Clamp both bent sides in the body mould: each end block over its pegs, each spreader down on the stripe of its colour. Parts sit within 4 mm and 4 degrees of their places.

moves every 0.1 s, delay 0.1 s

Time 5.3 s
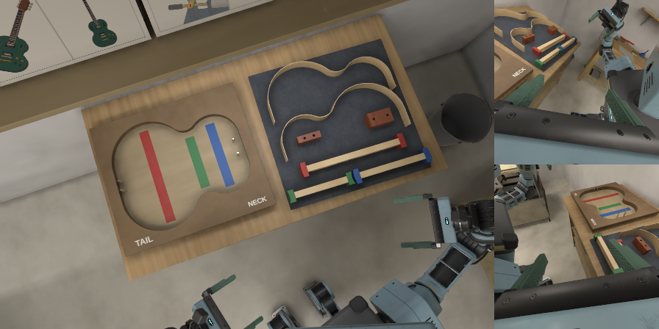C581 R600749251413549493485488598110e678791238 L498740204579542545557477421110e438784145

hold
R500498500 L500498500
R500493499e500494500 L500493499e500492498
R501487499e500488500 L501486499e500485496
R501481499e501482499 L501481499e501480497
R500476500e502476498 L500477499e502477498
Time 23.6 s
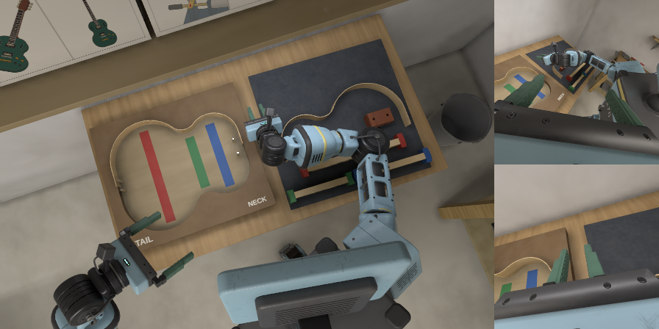C581 R508790347480557579597499525028e595772309 L459701245573542554566477428110e411742172

R560501506499518500500e534484497
R560502505499518500500e533487494
R559501505500518499500
R559499506500518499500
R559502504500518500500
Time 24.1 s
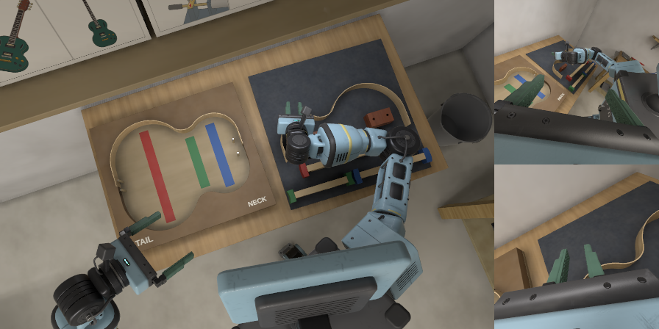C581 R544790350511557581599499488028e617762306 L459700245573542554566478428110e411741172

R558502504500518500500
R554505504500515500500
R548508503500512499500
R532512502499507499500
R516514501500503500500
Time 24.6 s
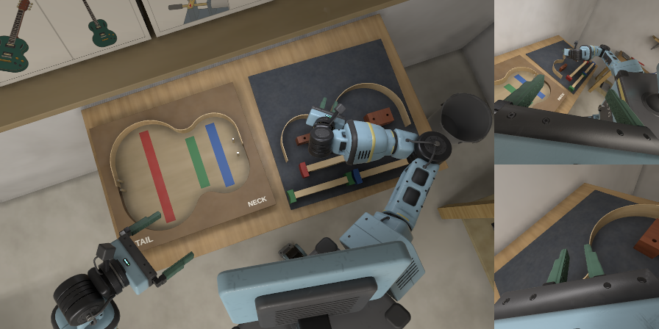C581 R571792352531557576593499463028e630754301 L459700245573542554566478428110e411741172

R506509501500501500500
R502503500
R500500500
hold
R500501501
R501504503
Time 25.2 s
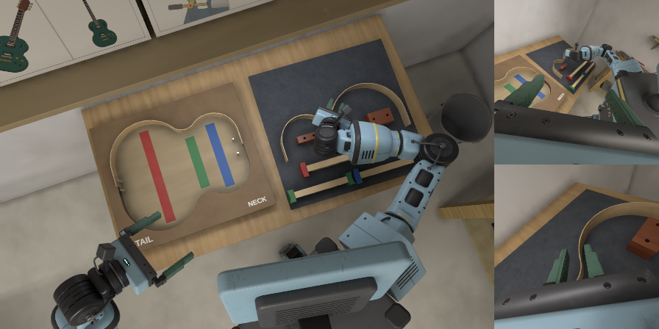C581 R576796352534557575592498460028e633752299 L459700245573542554566478428110e411741172

R502510506
R503517508
R504521508
R502521505
R500518502499500500485
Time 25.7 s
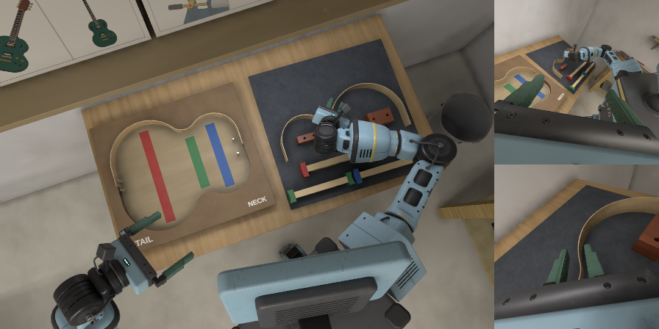C581 R577802356534557575592498460028e632754299 L459700245573542554566478428110e411741172

R500512501
R500507500
R500504499
hold
hold
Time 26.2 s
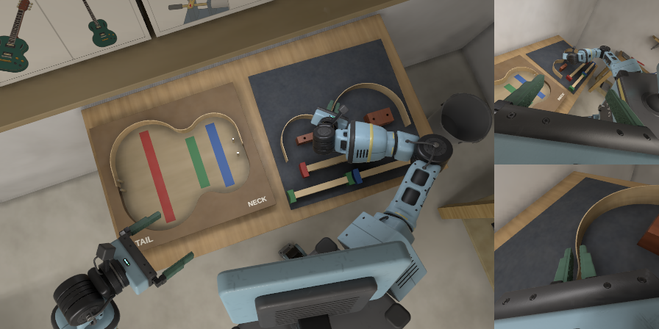C581 R577808356534558574592498460013e632756299 L459700245573542554566478428110e411741172

R500500500500500500487
hold
hold
hold
hold
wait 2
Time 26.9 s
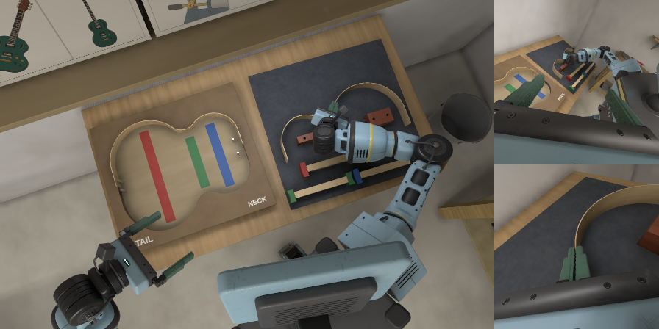C581 R577808356534558574592498460001e632756299 L459700245573542554566478428110e411741172

hold
R500488500
R500474500
R498461499
R495455497500498500500
R486461492500493500500
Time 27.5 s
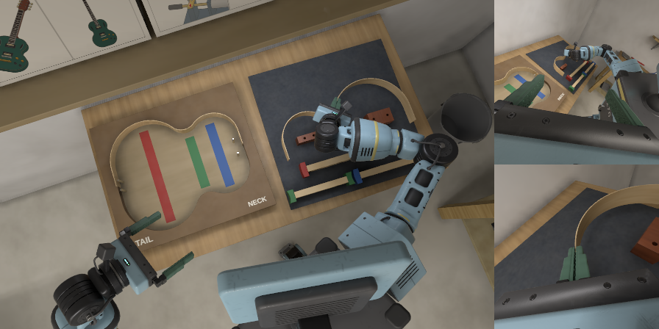C581 R576796356533558575592498460001e633753299 L459700245573542554566478428110e411741172

R478473487501488500500
R474485485501485500500
R473492486500483500500
R473496486500482500500
R473499485500481500500
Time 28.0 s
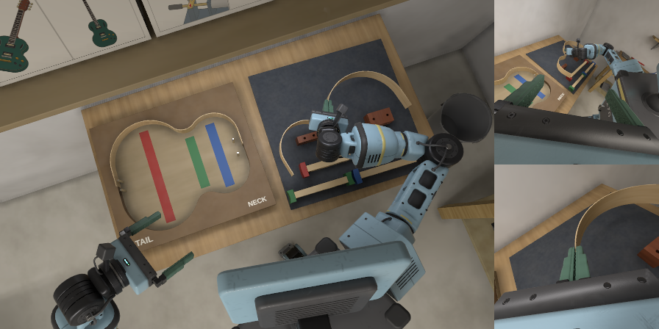C581 R562785348510558581599499489001e634749299 L459700245573542554566477428110e411741172

R474500485500481500500
R474500485500482500500
R473500485500482500500
R473500484500482500500
R474500484500482500500
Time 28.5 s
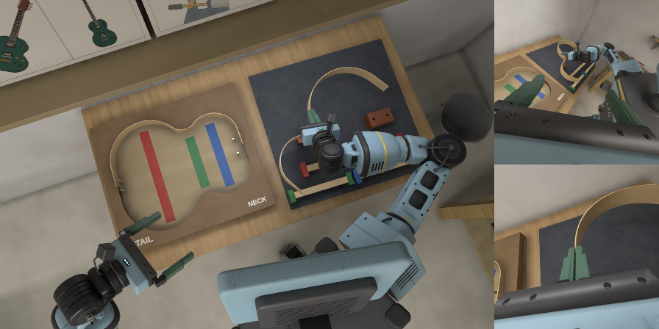C581 R549785341484558580598498520001e635748298 L459700245573542554566478428110e411741172

R474500484500482500500
R474500483500482500500
R474500483500482500500
R474500483500482500500
R474499483500482500500
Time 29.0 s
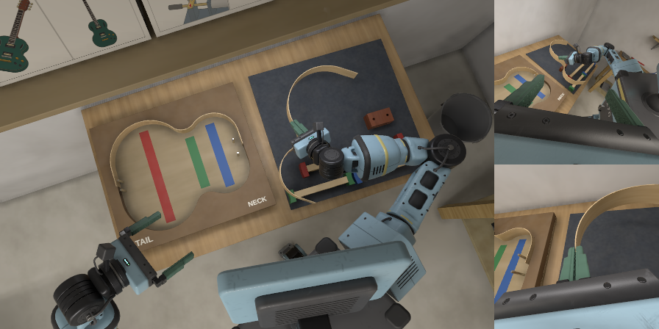C581 R535785331458558570585498552001e635749298 L459700245573542554566478428110e411741172

R474499483500482500500e497499503
R474500483500482500500
R475500483500482500500
R475500482499481500500
R475500482499481500500
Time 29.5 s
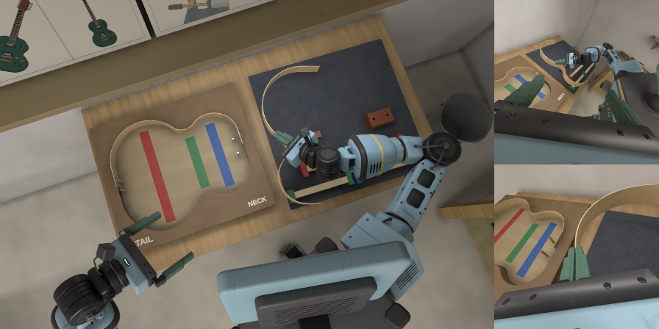C581 R521785322437558552563498578001e633750300 L459700245573542554566478428110e411741172

R476500482500482500500
R476500482500482500500
R476500482500482500500
R476500481500482500500
R476500481500482500500
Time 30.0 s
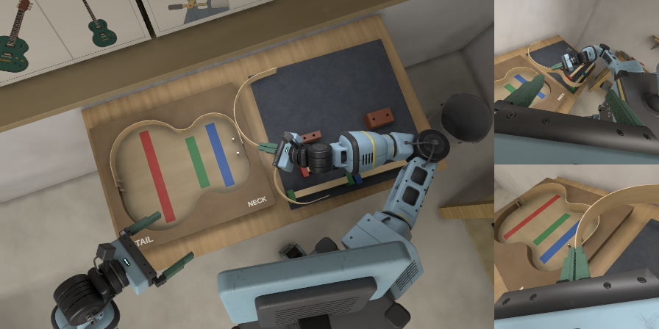C581 R507785312423558526532499595001e627754303 L459700245573542554566478428110e411741172

R477500482500482500500
R477499482500482500500
R477499482500482500500
R478500481500482500500e478505509
R478500482500483500500e477503509
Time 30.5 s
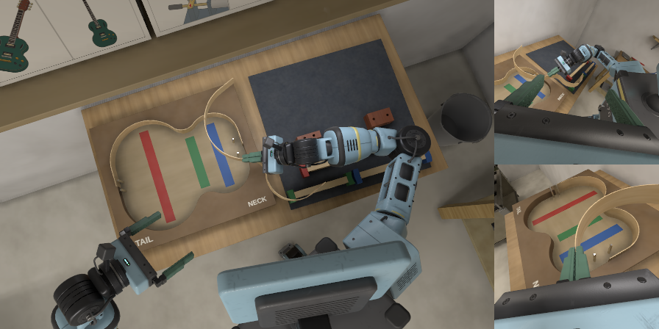C581 R494785301419559498498500600001e617759307 L459700245573542554566478428110e411741172

R478500482500483500500e474507508
R478500482501482500500e472509507
R479500482501482500500
R479499482500482500500
R479500481500482500500
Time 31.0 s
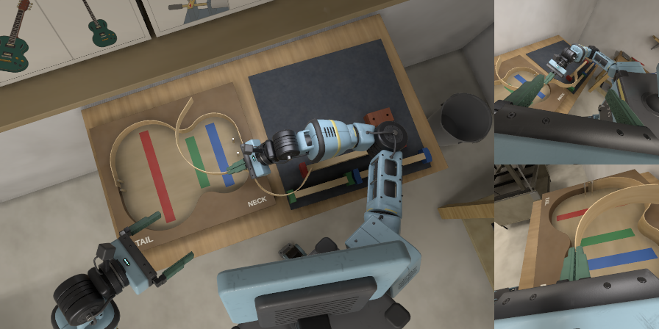C581 R482785291424558471464499593001e602763311 L459700245573542554566478428110e411741172

R479500482500482500500
R479500482500482500500
R479500482501482500500
R479500482501482500500
R480500483500483500500
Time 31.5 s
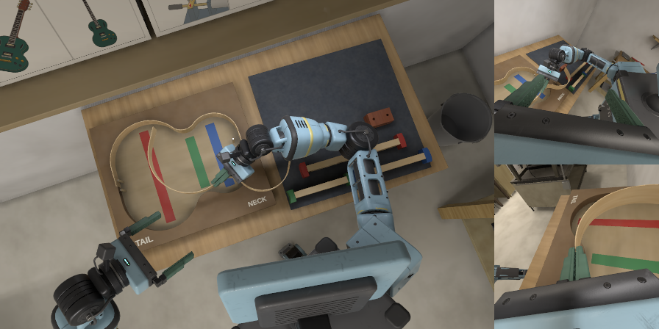C581 R471785281439559447434500575001e583767312 L459700245573542554566478428110e411741172

R480500483500483500500
R480501483501482500500
R480501483501482500500
R478505481500483500500
R476510481500485500500
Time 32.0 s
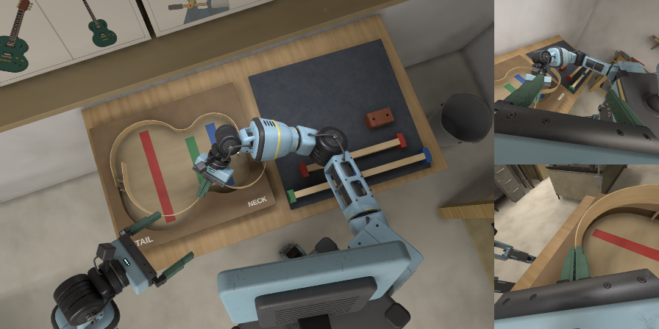C581 R460785271460559429413500549001e560768308 L459700245573542554566478428110e411741172

R481519486500490500500
R489524493501496500500
R496523498
R499516500
R500508500500500500500
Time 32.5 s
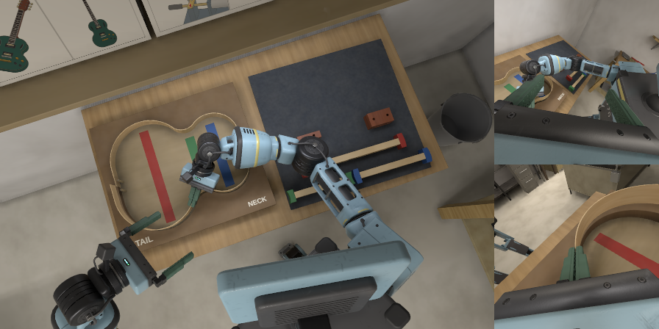C581 R453796265470559425407500537001e546771302 L459700245573542554566478428110e411741172

R500503500
hold
hold
hold
R502500499499500499500
R504501498498499499500
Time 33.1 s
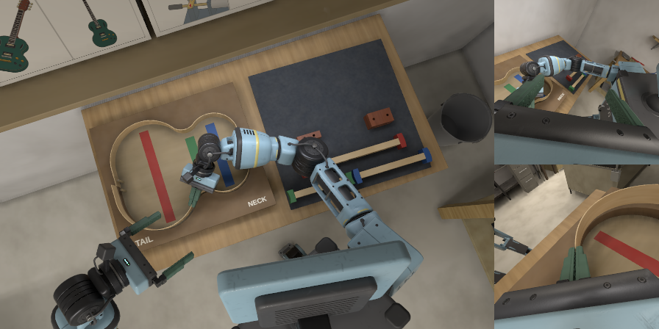C581 R453797265470559425407500537001e546772301 L459700245573542554566478428110e411741172

R503503499499499499500
R500504501
R499504502
R499505502
R499505502
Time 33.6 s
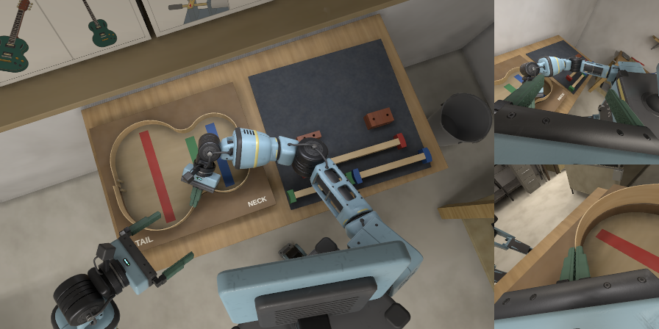C581 R454799266472558424407502536001e546772301 L459700245573542554566478428110e411741172

R499505501
R498505500
R498505500
R499504500
R500505500
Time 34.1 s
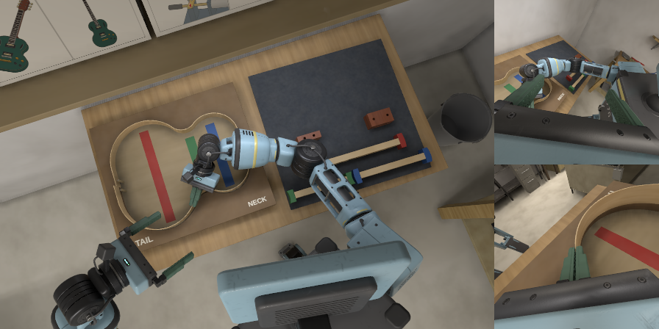C581 R453802266472558424407502536001e546773300 L459700245573542554566478428110e411741172

R500506500
R501506500
R501505500
R501506500500500501500
R501505499
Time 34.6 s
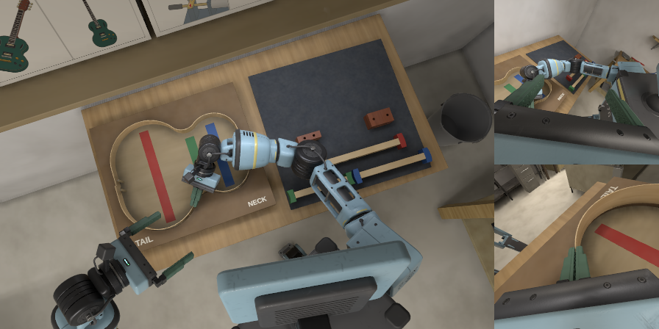C581 R453804266471558424407501536001e546775300 L459700245573542554566478428110e411741172

R501505499
R500505499
R500505498
R500505498
R501504499
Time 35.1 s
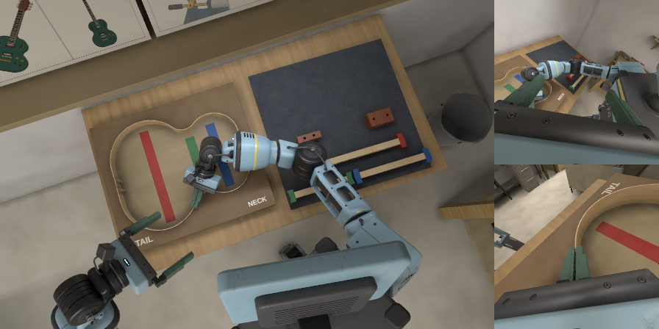C581 R454807265471558424407501536001e547776299 L459700245573542554566478428110e411741172

R501503499
hold
hold
R500501499500500500513
R500500499
hold
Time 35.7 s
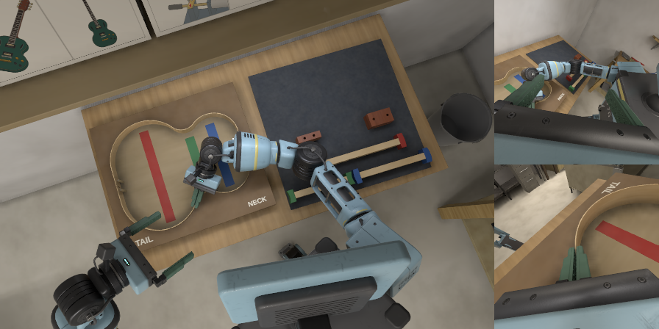C581 R454808265471557424407500536009e547777299 L459701245573542554566477428110e411741172

hold
hold
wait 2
R500488500
R502474501
R509464504500502500500e511483513
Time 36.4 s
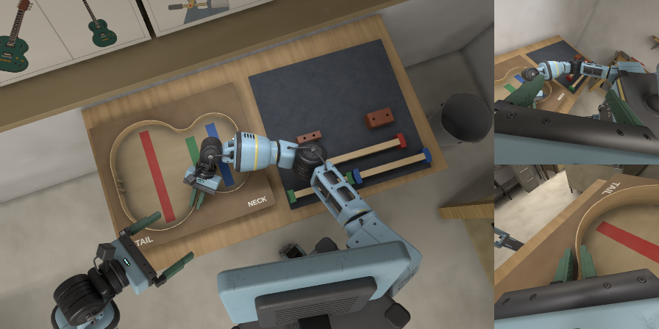C581 R454806265471558424407500536014e547776299 L459701245573542554566477428110e411741172

R518461507500504500540
R528471512500510500540
R535485516500515500540
R538495518500517500540
R538498518500517500540
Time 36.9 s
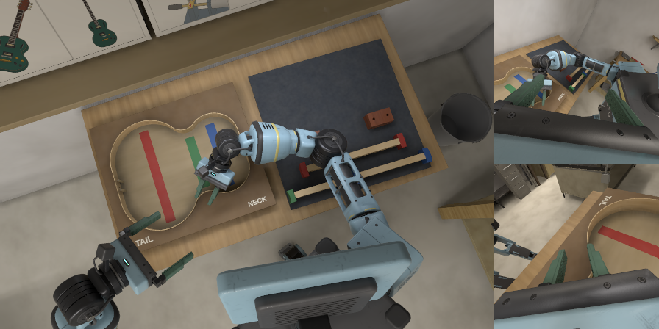C581 R467790271457558431415500552051e570771310 L459701245573542554566477428110e411741172

R537500518500518499540
R537501518500518499533
R538501518501517499500
R538500519501517499500
R537500519500518500500
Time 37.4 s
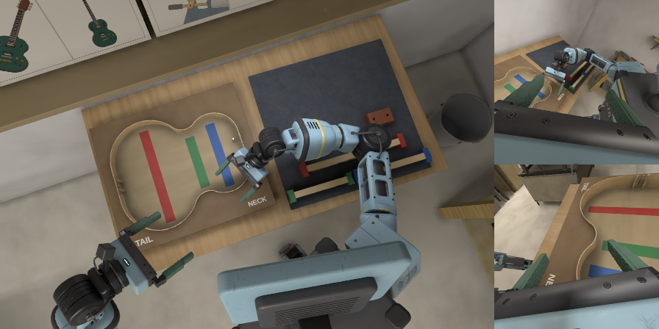C581 R488790282438560450437500578106e602766310 L459700245573542554566478428110e411741172

R537500519500518500500
R538500519500517499500
R538501519500517499500
R538501519500518499500
R539500519501518499500
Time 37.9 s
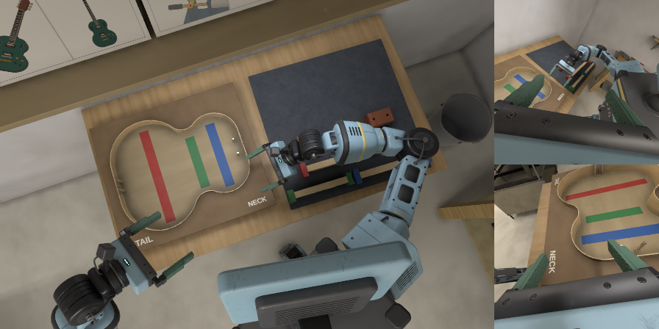C581 R507790291426561471464500593106e625756304 L459700245573542554566478428110e411741172

R539500519501518499500
R539501519500518499500
R539501519500517499500
R539500520500517499500e523465470
R540500520499518499500e521469468
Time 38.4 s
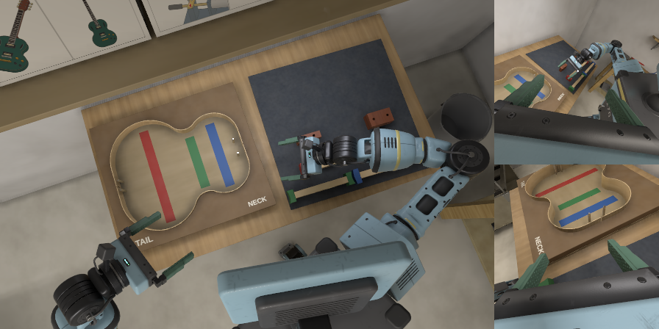C581 R528790302422562499498499600106e644735289 L459700245573542554566478428110e411741172

R540500520500518499500
R541500519500518499500
R541501519500518499500
R541501519500518499500
R541501519499518499500
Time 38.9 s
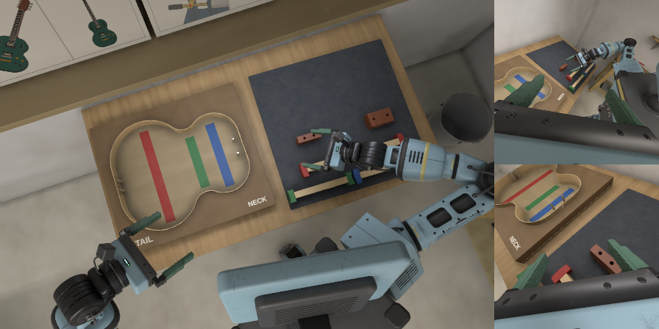C581 R550790313427564525532499595106e654720272 L459700245573542554566478428110e411741172

R541500519499518499500
R542500519500518499500
R542501519500518499500
R542501519499518499500
R542500519499518499500
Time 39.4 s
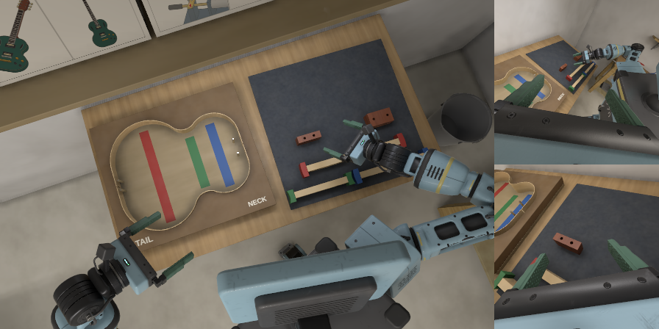C581 R573790323441565548562499579106e661720255 L459700245573542554566478428110e411741172

R543500519499518499500
R543501518499518499500
R543501518499518499500
R543501518499518499500
R542503517499518499500
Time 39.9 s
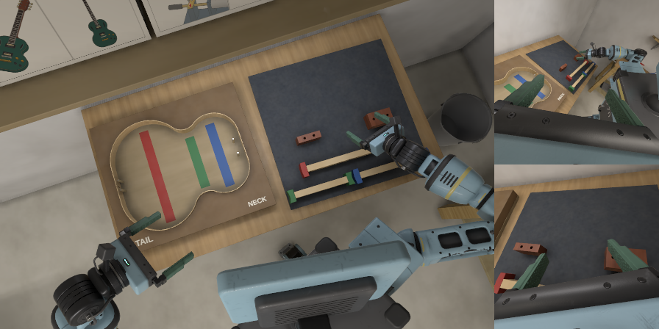C581 R597790334461567564585499553106e664724244 L459700245573542554566478428110e411741172

R541506517500516499500
R538510515500513500500
R525515510499508500500
R511517505
R502511501500501500500
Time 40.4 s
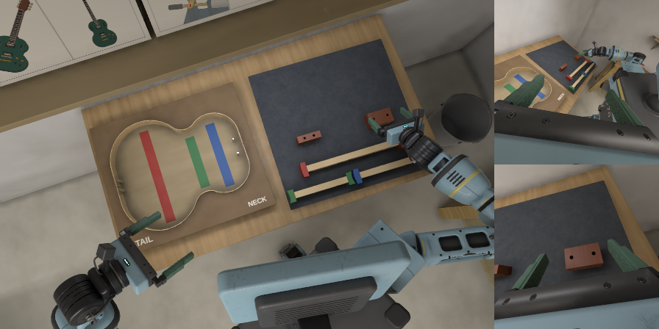C581 R617795342479568571596499529106e666730241 L459700245573542554566478428110e411741172

hold
R500500499
hold
R500501501
R499505504
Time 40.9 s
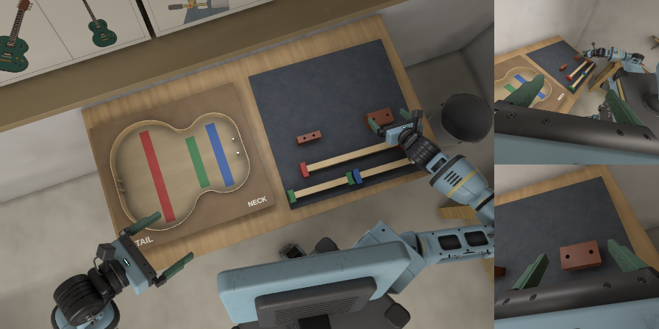C581 R618798342480568571596499529106e666732241 L459700245573542554566478428110e411741172

R498510506
R498516508
R498521508500500499500
R498521506
R499518503500500500489
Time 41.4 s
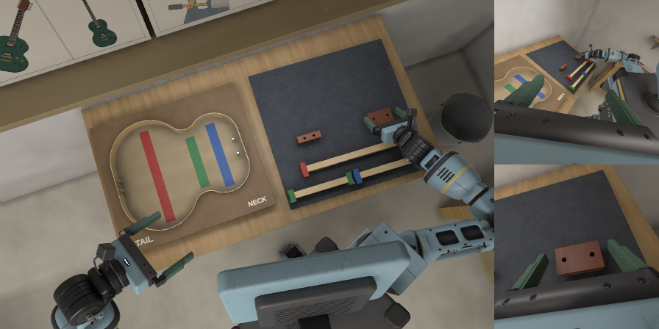C581 R617807346480568571596498529106e666739247 L459700245573542554566478428110e411741172

R500513500
R500508499
R500504500
hold
hold
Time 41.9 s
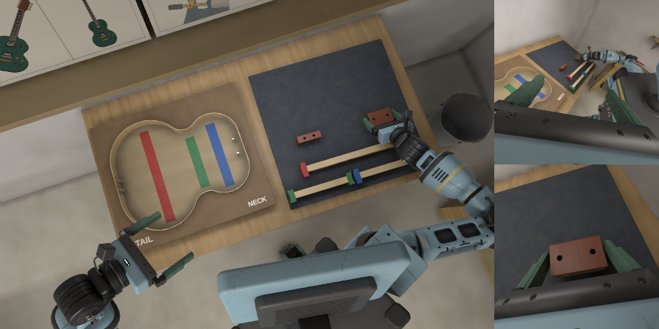C581 R617811346480568571596498529095e666742247 L459700245573542554566478428110e411741172

R500500499500500500460
R500500499500500500460
R500500500500500500460
R500500500500500500490
R500500500500500500490
R500500500500500500490
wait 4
R500488500
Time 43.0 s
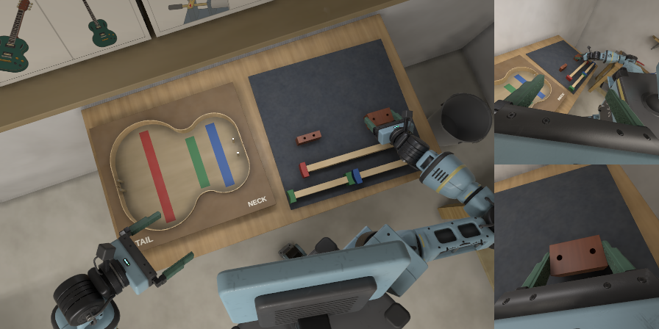C581 R617811346480568571596498529084e666742247 L459700245573542554566478428110e411741172

R500475500
R498462500
R494454499500499500500
R480458496500494500500
R463470493500489500500
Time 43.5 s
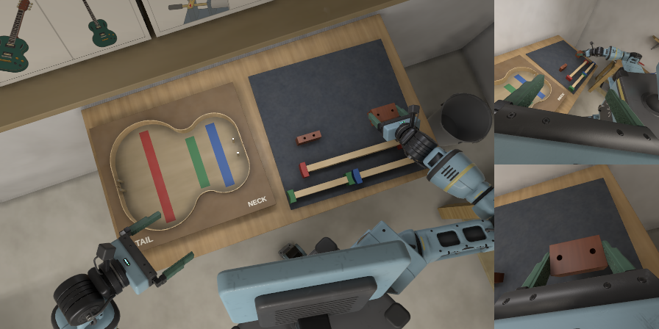C581 R615796346480568570596498529084e665732245 L459700245573542554566478428110e411741172

R454483492501485500500
R451493492501483500500
R451498491500482500500
R451499490500482501500
R451499490500482501500
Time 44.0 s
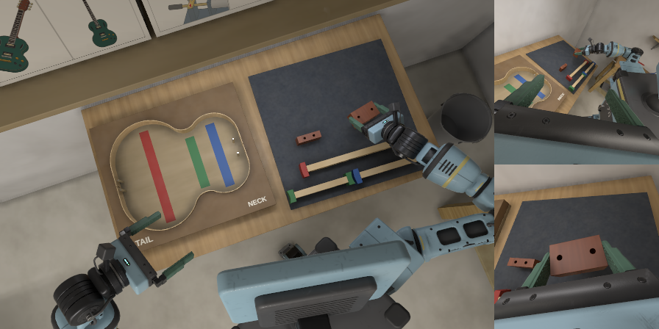C581 R592787341461568562584498554084e663726253 L459701245573542554566478428110e411741172

R450500490500482500500
R451500490500482500500
R451499489500482500500
R452499489500482500500
R452500489500482501500
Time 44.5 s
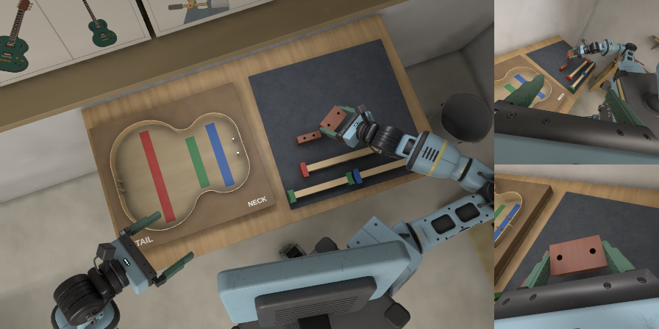C581 R564787335442568545561499579084e658727269 L459700245573542554566478428110e411741172

R452500490500482501500
R452499490500483500500
R453499489500483500500
R453500489500482500500
R453500489500482500500
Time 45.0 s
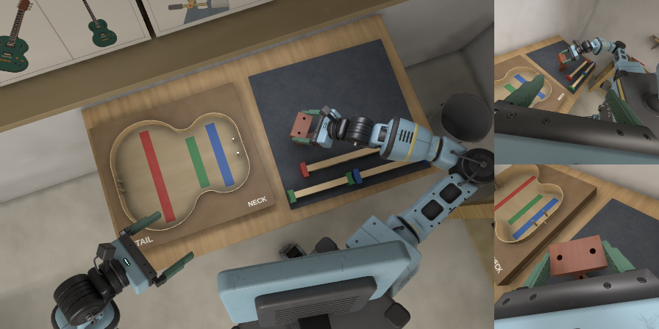C581 R538787329430568523531499595084e647736287 L459700245573542554566478428110e411741172

R453499489500483500500
R454499489500483501500
R454499489500482501500e460517527
R454499489500482500500
R454499489501483500500
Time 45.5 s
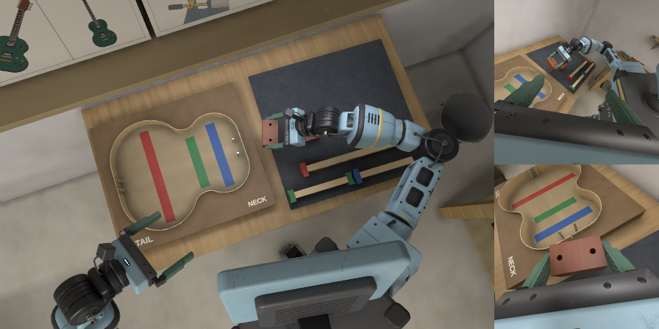C581 R512787323426567498497500600084e627748303 L459700245573542554566478428110e411741172

R455502489500484500500
R458505490500485500500
R467511493500490500500
R477516495500495500500
R488517497
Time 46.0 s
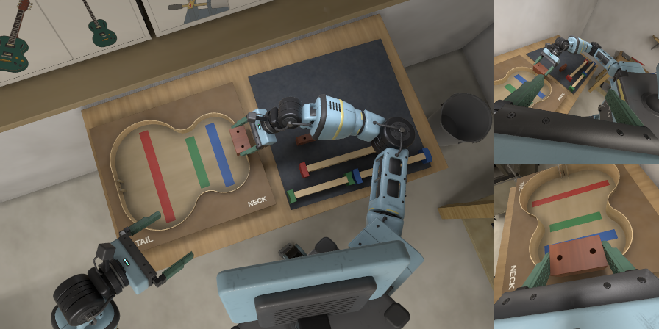C581 R489790317430568477469500595084e603756313 L459701245573542554566478428110e411741172

R496514499
R500508501
hold
R500499500
hold
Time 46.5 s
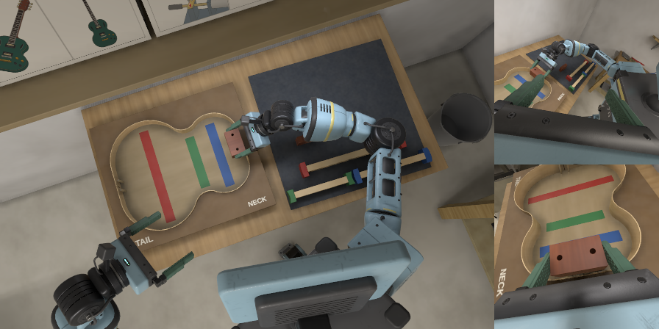C581 R486796317430568476468500595084e600759313 L459700245573542554566478428110e411741172

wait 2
R500503500
R500506499500499501500
R500507499
R500506500500500500500
R500508500
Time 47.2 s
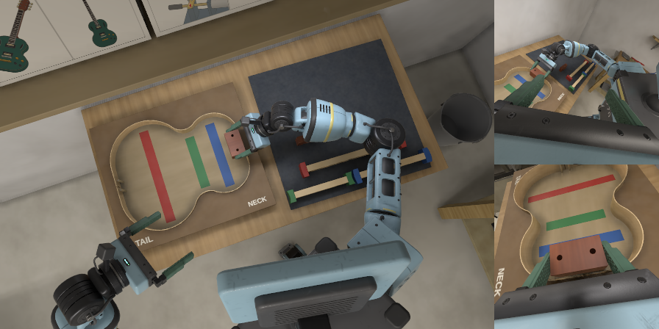C581 R486798316430567475467500594084e600760313 L459701245573542554566478428110e411741172

R499509499500500499500
R499509500
hold
hold
R500509500
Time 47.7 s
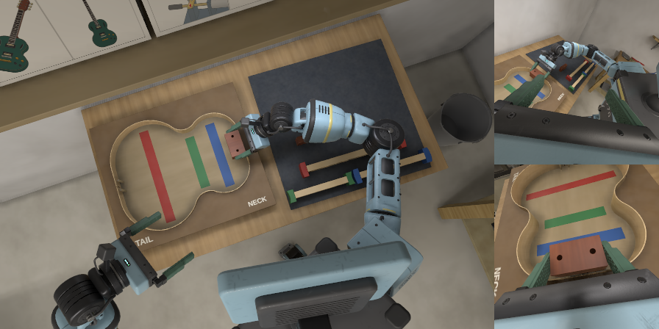C581 R486800316430568476467500594084e599761312 L459700244573542554566478428110e411741172

R500513500
R500517500
R500519500
R500520500
R500519500
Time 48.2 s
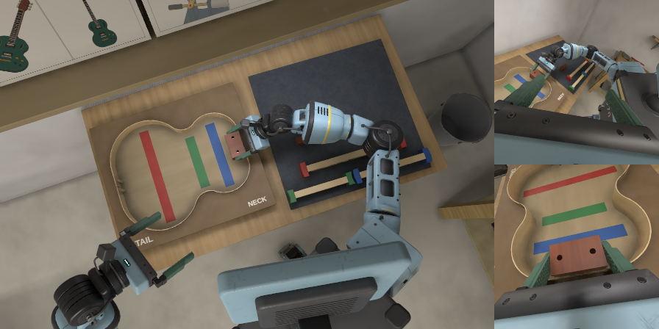C581 R486804316430567475467500594084e599763312 L459700244573542554566478428110e411742172

R500519500
R500518500
R501515500
R501511500500500499500
R501509500
